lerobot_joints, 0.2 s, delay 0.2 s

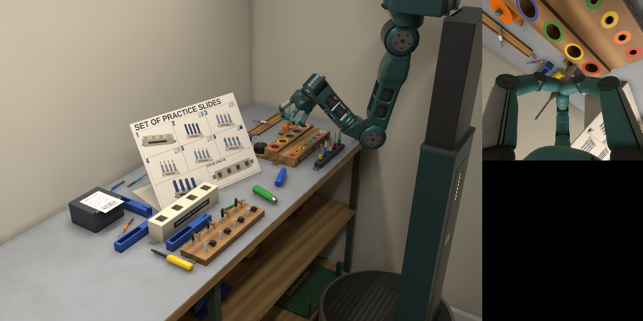R joints -30 4 135 -61 -109 -96, 440 53 140, 55 -3 -83, -16 98 -14, 2, tips 0 -12 137, 3 2 135, -11 6 137. Torso joints 715. Base. Camera -468 1647 922, 51 -72 -46, -82 -57 -2
{"j1.pos": -30.0, "j2.pos": 3.5, "j3.pos": 134.8, "j4.pos": -60.7, "j5.pos": -109.1, "j6.pos": -96.0, "grip.pos": 2, "thumb_x.pos": 0.0, "thumb_y.pos": -12.0, "thumb_z.pos": 137.4, "index_x.pos": 3.2, "index_y.pos": 1.9, "index_z.pos": 135.1, "middle_x.pos": -11.0, "middle_y.pos": 6.4, "middle_z.pos": 137.3, "t1.pos": 714.8, "forward.pos": 0.0, "left.pos": 0.0, "turn_left.pos": 0.0}

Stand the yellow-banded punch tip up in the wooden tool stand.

{"j1.pos": -40.5, "j2.pos": -13.2, "j3.pos": 137.4, "j4.pos": -64.7, "j5.pos": -98.6, "j6.pos": -90.3, "grip.pos": 0, "thumb_x.pos": 0.0, "thumb_y.pos": -6.0, "thumb_z.pos": 132.3, "index_x.pos": 0.3, "index_y.pos": -0.1, "index_z.pos": 134.1, "middle_x.pos": -3.0, "middle_y.pos": 1.4, "middle_z.pos": 131.3, "t1.pos": 714.9, "forward.pos": 0.1, "left.pos": 0.0, "turn_left.pos": 0.0}
